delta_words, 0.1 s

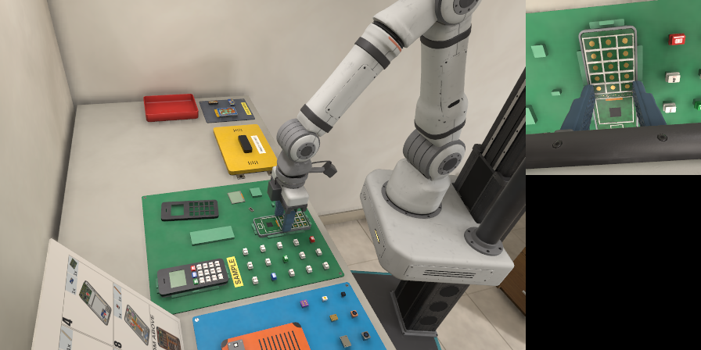R 107 623 619, -1 100 0, 30 0 -95, 42. Camera 645, 6 62 78, 100 -9 0

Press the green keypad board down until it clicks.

R down 8 tipaway 0
